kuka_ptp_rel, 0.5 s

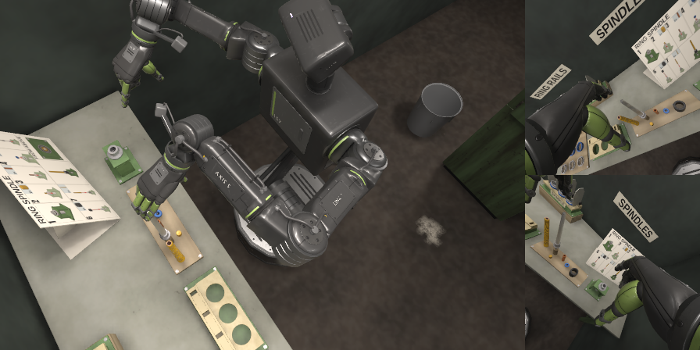R joints 101 65 -52 120 91 -103 44, 389 -266 1201, 0 0 -100, 99 17 0, 72, tips 15 -12 123, 15 105 124, 6 44 75, -10 40 68, -21 39 60. L joints 113 17 -80 94 77 -96 75, 490 -1 1176, 0 0 -100, -100 0 0, 96, tips 15 12 123, 21 -106 124, 4 -106 125, -13 -107 122, -28 -104 102. Torso joints 413. Base. Camera 518 373 2005, -27 -30 -91, -80 59 5

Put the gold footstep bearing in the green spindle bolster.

R: PTP_REL {A1 -2.59, A2 -1.26, A3 -1.18, A4 5.07, A5 -3.40, A6 3.08, A7 0.15}
R: GRIP(55.0)
R: SET_thumb({thumb_x 0.2, thumb_y 11.7, thumb_z 1.9})
R: SET_index({index_x 0.1, index_y -17.3, index_z 1.5})
L: PTP_REL {A1 -2.44, A2 7.11, A3 1.50, A4 6.19, A5 0.13, A6 1.97, A7 -0.54}
